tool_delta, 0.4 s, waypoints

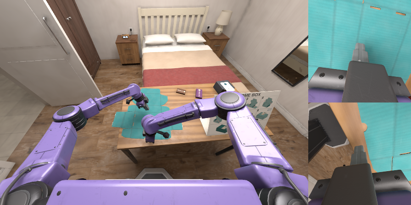R -18 667 219, 0 100 -3, 11 3 99, 0. L -54 649 448, 34 94 -2, -5 0 -100, 0. Base. Head 0 52. Camera 715, 0 79 62, 100 0 0

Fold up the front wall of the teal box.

R504496500501501493500 L500500500 B500500500 E500500
